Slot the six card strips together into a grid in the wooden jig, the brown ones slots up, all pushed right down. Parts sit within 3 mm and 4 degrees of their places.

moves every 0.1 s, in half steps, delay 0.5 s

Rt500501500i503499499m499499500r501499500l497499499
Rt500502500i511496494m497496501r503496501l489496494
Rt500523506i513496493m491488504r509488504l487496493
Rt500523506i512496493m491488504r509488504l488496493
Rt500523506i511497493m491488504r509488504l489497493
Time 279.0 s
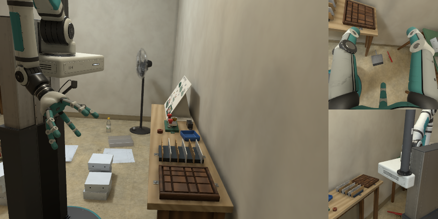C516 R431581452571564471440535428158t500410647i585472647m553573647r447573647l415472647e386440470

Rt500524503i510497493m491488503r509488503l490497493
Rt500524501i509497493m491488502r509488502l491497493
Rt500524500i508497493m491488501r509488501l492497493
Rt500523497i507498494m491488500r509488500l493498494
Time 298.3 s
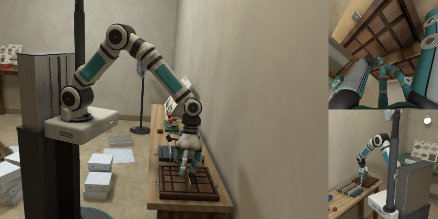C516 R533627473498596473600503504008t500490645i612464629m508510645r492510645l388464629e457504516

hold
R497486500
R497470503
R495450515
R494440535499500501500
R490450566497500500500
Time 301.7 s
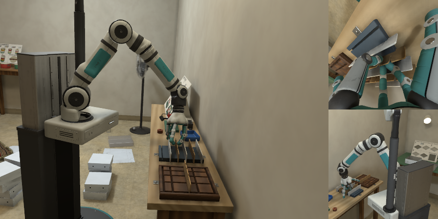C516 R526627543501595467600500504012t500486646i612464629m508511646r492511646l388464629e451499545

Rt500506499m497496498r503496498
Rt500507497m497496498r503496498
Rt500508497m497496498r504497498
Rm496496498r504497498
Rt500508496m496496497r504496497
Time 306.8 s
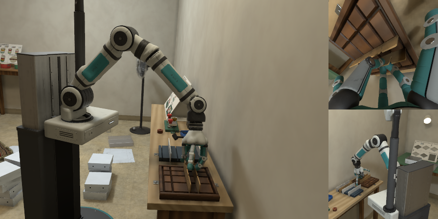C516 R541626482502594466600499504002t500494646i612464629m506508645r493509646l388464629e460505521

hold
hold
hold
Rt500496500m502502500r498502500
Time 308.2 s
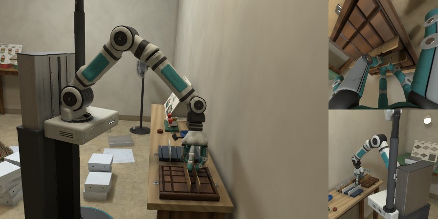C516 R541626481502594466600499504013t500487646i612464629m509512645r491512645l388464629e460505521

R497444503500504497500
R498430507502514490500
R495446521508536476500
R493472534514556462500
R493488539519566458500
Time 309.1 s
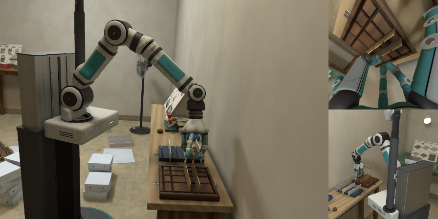C516 R541613485508594468598487485013t500485646i612464629m508511646r491512646l388464629e451498524

R496500539542570481500
R496500539543572488500
R497502541544572492500
R500502541544570498500
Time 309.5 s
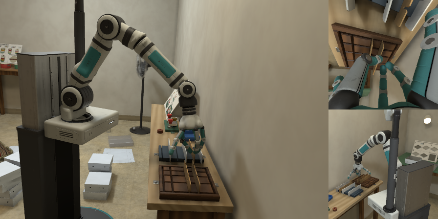C516 R540612495521595478569470434013t500485646i612464629m508511646r491512646l388464629e444494526

R501502540542570505500
R503502541541572512500
R504502543540572517500
R505502541536572521500
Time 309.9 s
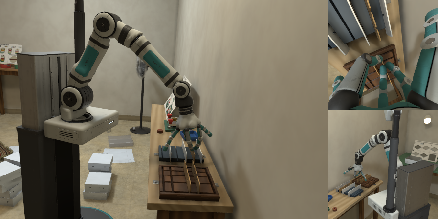C516 R540613504526596495520489403013t500485646i612464629m508511646r491512646l388464629e442493526

R505504541533572527500
R507504543528572531500
R508504541523572534500
R508508541516570535500
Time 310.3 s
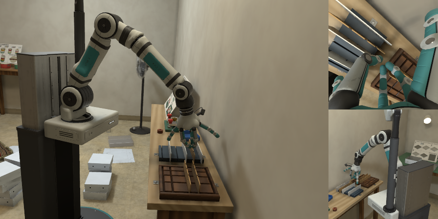C516 R541613514523597511466519408013t500485646i612464629m508511646r491512646l388464629e445495525

R508510539511566536500
R506516533507556531500
R503518524502542523500
R501518513501524513500
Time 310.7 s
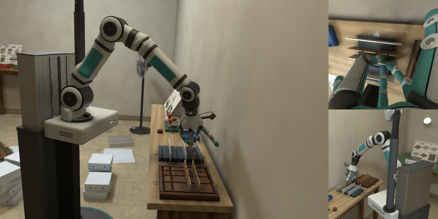C516 R542615524512596523419523446013t500485646i612464629m508511646r491512646l388464629e452499525

R500514503
R497508497
hold
hold
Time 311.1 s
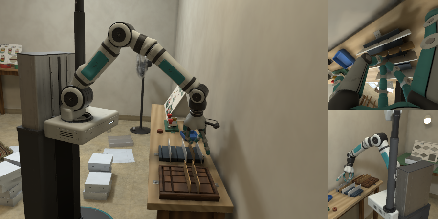C516 R544618532500596527401503489013t500485646i612464629m508511646r491512646l388464629e459504527

hold
hold
R497508500
R497520500
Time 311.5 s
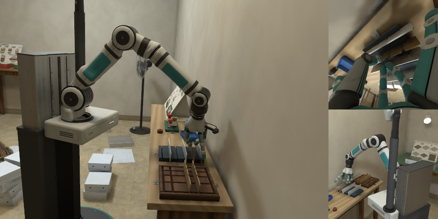C516 R544621533498596528400499496013t500485646i612464629m508511646r491512646l388464629e461505527

R497524500
R497520500
R499514499
R499506499
hold
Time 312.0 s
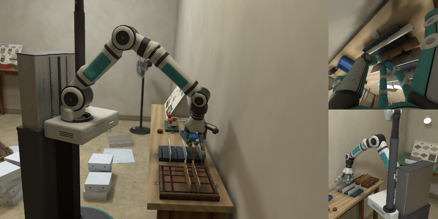C516 R544622533498596528400499496013t500485646i612464629m508511646r491512646l388464629e461505527

R496500498
hold
R499498499
Rt500505500m499497500r502498500
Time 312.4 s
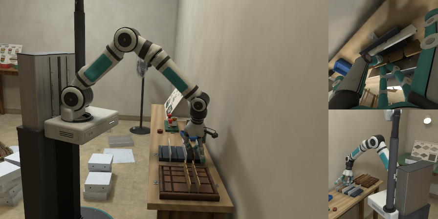C516 R544626533498596528400499496013t500485646i612464629m508511646r491512646l388464629e463507526

Rt500505499m497496498r503496498
Rt500506499m497496498
Rt500508497m496495497r504495497
Rt500508497
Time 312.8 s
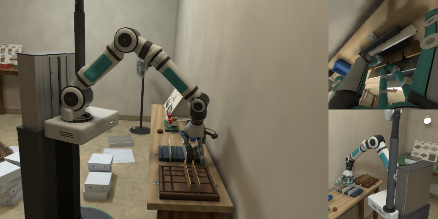C516 R544627533498596528400499496013t500485646i612464629m508511646r491512646l388464629e463507526

Rt500508497
Rt500509496m496495497r504496497
Rt500508495m496495496
Rr505495496
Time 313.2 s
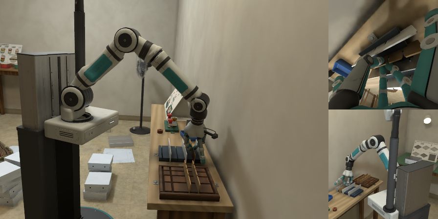C516 R544627533498596528400499496004t500491646i612464629m506508645r493508645l388464629e463507526

hold
hold
R497484500
R496466498500498497500
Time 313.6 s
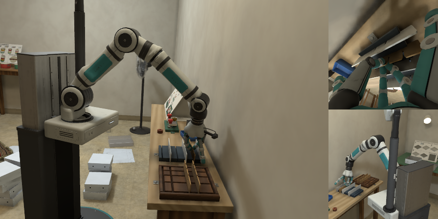C516 R544627533498596528400499496003t500494646i612464629m506509646r493509646l388464629e463507526

R495444491499490493500
R489428483499478487500
R484428468497458479500
R478438458494442470500
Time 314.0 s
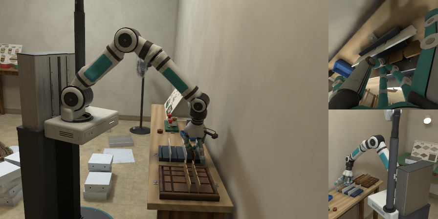C516 R544626533498596528400499496002t500494645i612464629m506508645r494509645l388464629e463506526

R475450449489432467500
R474462448483428467500
R474470448479428468500
R475472449476428471500
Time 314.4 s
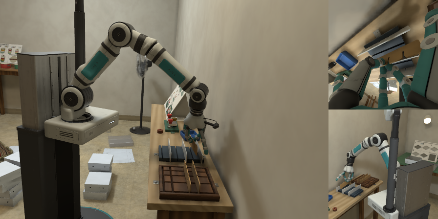C516 R543612529503596526403509478002t500494645i612464629m506508645r494509645l388464629e454500526

R475472447470426476500
R475476447465426480500
R474486448464426484500
R475498449464426490500
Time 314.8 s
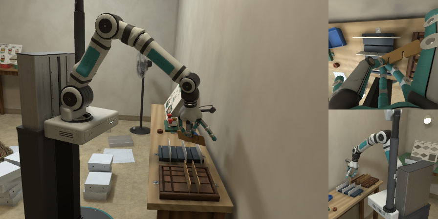C516 R538604519515597520432525431002t500494645i612464629m506508645r494509645l388464629e441493526

R475510449462428497500
R475518449460428501500
R475520449462426505500
R477520448464426511500
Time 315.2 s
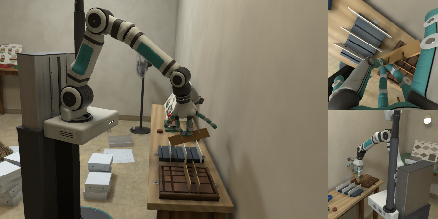C516 R533599507523597507483511402002t500494645i612464629m506508645r494509645l388464629e432490526

R477522448465428518500
R477522448466428523500
R478524450469428526500
R478526450475430529500
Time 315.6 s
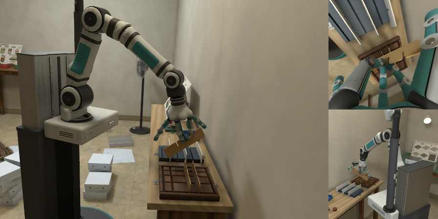C516 R528603495523597493538484409002t500494645i612464629m506508645r494509645l388464629e430489526

R478534452480434532500
R478542455485438530500
R483540464490450525500
R487532474494464520500
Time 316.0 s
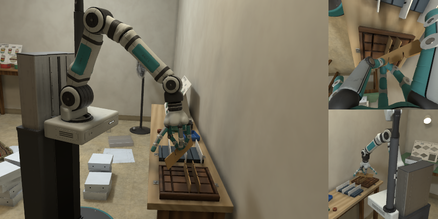C516 R523608484515597480583476449002t500494645i612464629m506508645r494509645l388464629e434490524

R491524484497478511500
R496516493498490504500
R497508497
hold
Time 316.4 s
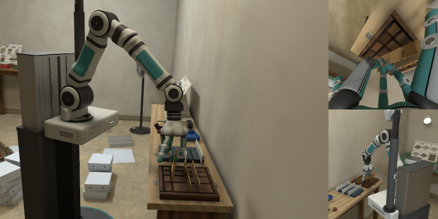C516 R519617474505596474600493493002t500494645i612464629m506508645r494509645l388464629e441494520

hold
hold
hold
hold
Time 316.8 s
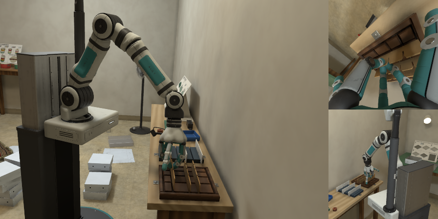C516 R518621472502596473600499504002t500494645i612464629m506508645r494509645l388464629e444495519

hold
R499496501
hold
R497498500
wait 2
R499502499499502501500
R499506499498502504500
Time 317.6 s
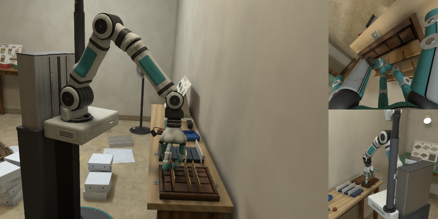C516 R518621472502596473600499504002t500494645i612464629m506508645r494509645l388464629e444495519

R500508500
R499508501
R497508500
R497510500
R499510499
R499510499
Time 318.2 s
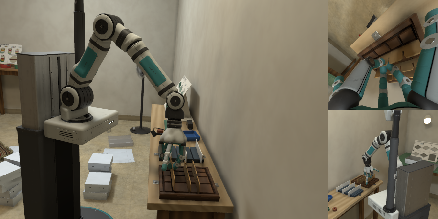C516 R518622472500596472600501503002t500494645i612464629m506508645r494509645l388464629e445496518

R499508499
R497506500
hold
R497500500
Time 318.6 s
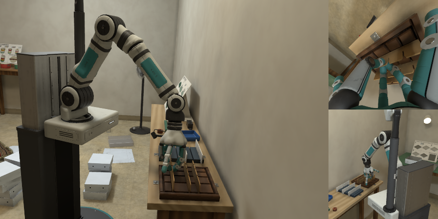C516 R518624472500596472600501503002t500494645i612464629m506508645r494509645l388464629e446497518

hold
hold
Rt500496500m502502500r498502500
hold
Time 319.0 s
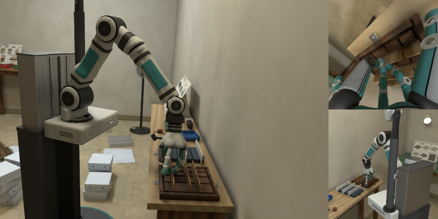C516 R518626472500596472600501503002t500494645i612464629m506508645r494509645l388464629e447497518

Rt500496500m502502500r498502500
Rt500495500m502503500r499503500
Rt500497501m501502501r499502501
Rm500501501r500501501
Rt500499501m499499501
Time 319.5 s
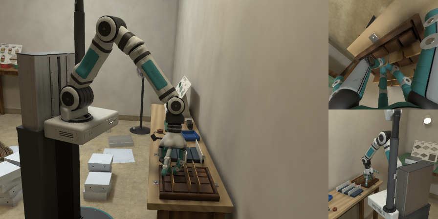C516 R518626472500596472600501503006t500491645i612464629m508509645r492510645l388464629e447497518

Rm499499501
Rm500500501
hold
hold
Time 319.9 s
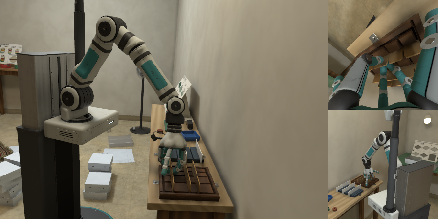C516 R518626472500596472600501503012t500487646i612464629m509511646r491512646l388464629e447497518

R499486499
R499472501t500499500
R498456515
R497450535
R496462564499500501500
R495480589
R496490605497500500500
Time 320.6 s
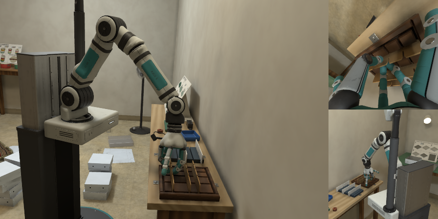C516 R518624472500596472600500503012t500486646i612464629m509511647r492512646l388464629e446496518

R495496613
R495500616
R494500614500498500500
R494502612
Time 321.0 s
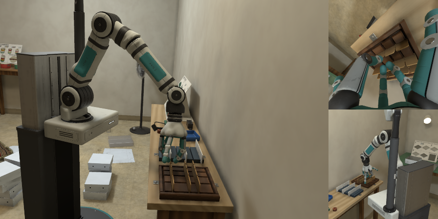C516 R518616483500596471600501503013t500486646i612464629m509511647r492512646l388464629e440493525

R494504609500498500500
R496508599499500499500
R495510586
R496512566
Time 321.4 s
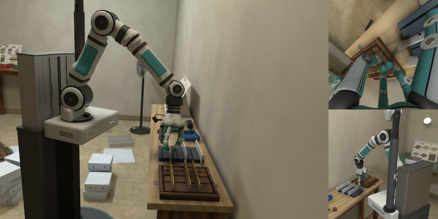C516 R517615507500595469600501503013t500486646i612464629m509511647r492512646l388464629e438491533

R497512547
R499512525
R498510510500498500500
R497506503
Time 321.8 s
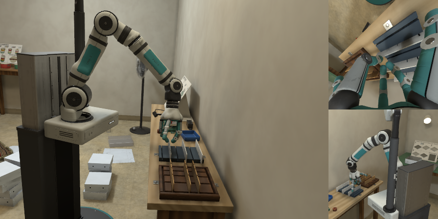C516 R517617530501594467600500504013t500486646i612464629m509511647r492512646l388464629e439492540

hold
hold
hold
R499512499
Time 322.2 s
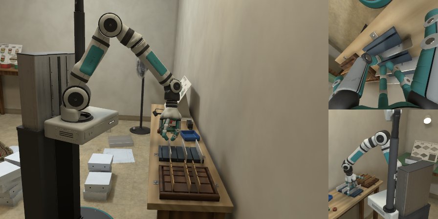C516 R517620539501594467600500504013t500486646i612464629m509511647r492512646l388464629e441493542

R499524499
R499526499
R499522499
R496514498
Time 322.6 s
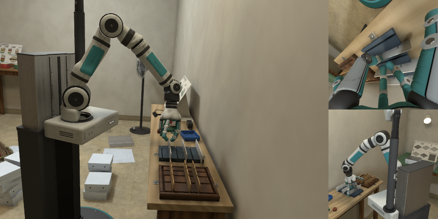C516 R516620539501594467600500505013t500486646i612464629m509511647r492512646l388464629e442493542

R496508498
hold
hold
hold
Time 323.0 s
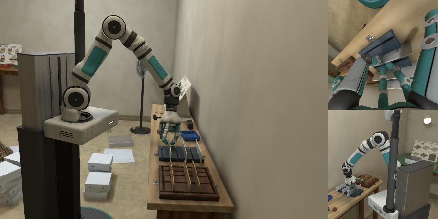C516 R517626539501594467600500505013t500486646i612464629m509511647r492512646l388464629e445495543

Rt500505499m496495497r503496498
hold
Rt500505499
Rt500506498m496496497r503496498
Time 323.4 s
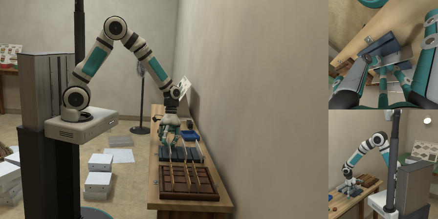C516 R516627539501594467600500505013t500486646i612464629m509511647r492512646l388464629e446495543

Rt500506498
Rt500505499m496496498r503497498
Rt500505499r504497498
Rt500506498m496496497
Rt500507497
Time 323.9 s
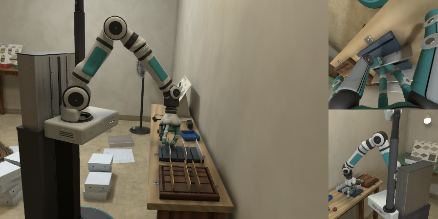C516 R517627539501594467600500505004t500491645i612464629m507508645r493508645l388464629e446495543

hold
Rr504496497
Rr504495496
R499496499
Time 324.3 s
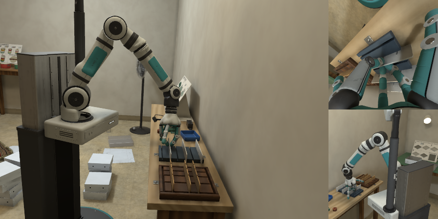C516 R516627539501594467600500505003t500493646i612464629m506508646r493508645l388464629e446495543

R499486499
R499470496501498499500
R499452484500488500500
R503438468501474501500
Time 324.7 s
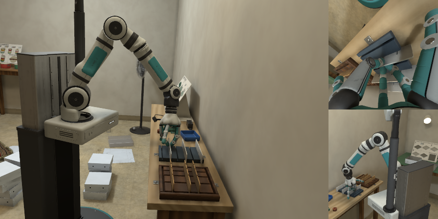C516 R516627539501594467600500505003t500493646i612464629m506508645r493509645l388464629e446495543

R506436448501460501500
R508440435501448501500
R510456428501442501500
R510470425500440500500
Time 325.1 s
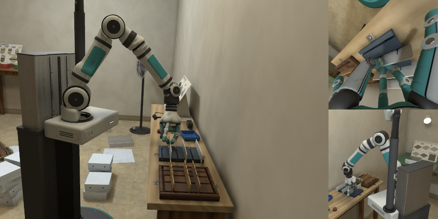C516 R517621538503595467600500508003t500493646i612464629m506508645r493508645l388464629e441493542

R510484425500440500500
R509494430500442500500
R510498434499444499500
R508498438499448499500
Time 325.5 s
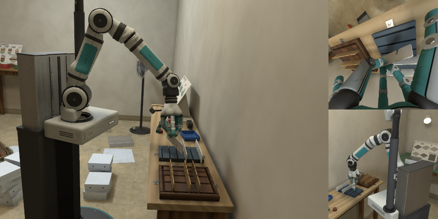C516 R519609525513595472590501543003t500493646i612464629m506508645r493508645l388464629e430489536

R508500441499452499500
R508500444499454499500
R507502445499456499500
R505502446499458499500
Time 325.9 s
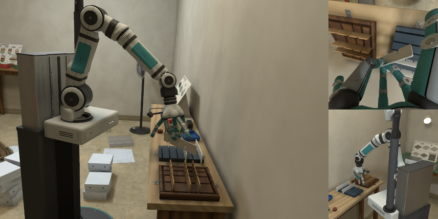C516 R522608510523595481563500578002t500493646i612464629m506508645r493508645l388464629e426488532

R506504448499458499500
R506508451497460497500
R505512458497466497500
R503512468499472499500
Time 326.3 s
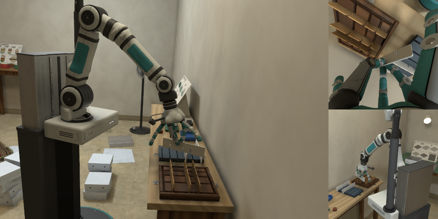C516 R524608499529595490533500594002t500493646i612464629m506508645r493508645l388464629e427488528

R501512480500482500500
R499510490
R497506497499498499500
hold
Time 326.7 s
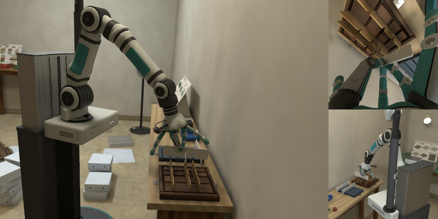C516 R526610488533595498504501600002t500493646i612464629m506508645r493508645l388464629e431490523

hold
R499498499
hold
R497502500493504501500
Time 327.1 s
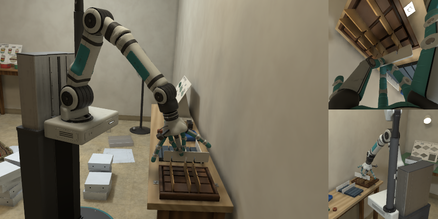C516 R527612486533594501496501600002t500493646i612464629m506508645r493508645l388464629e433491520

R497506503487508501500
R498506504490506498500
R499508501496502498500
R497512500
R497516500
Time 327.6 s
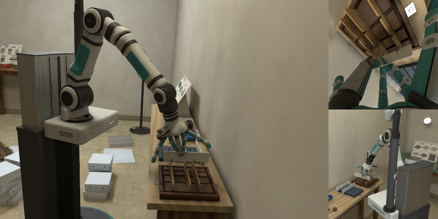C516 R527613485533594500496502600002t500493646i612464629m506508645r493508645l388464629e433491521

R499518499
R496522498
R496526498
R497526500
